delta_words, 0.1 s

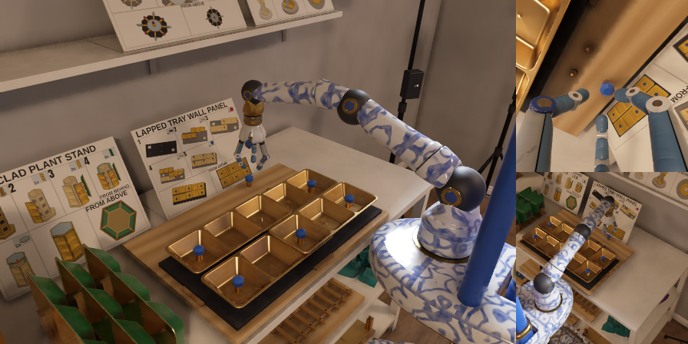R -13 692 1254, -1 100 0, -80 -1 61, 41, tips 0 -29 147, 25 14 146, -25 14 147. Base. Camera 810, 0 50 87, 100 -1 0

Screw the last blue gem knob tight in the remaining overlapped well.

R left 9 down 19 away 5 ccw 3 open 1t500500500i500500500m501501500 B500500500
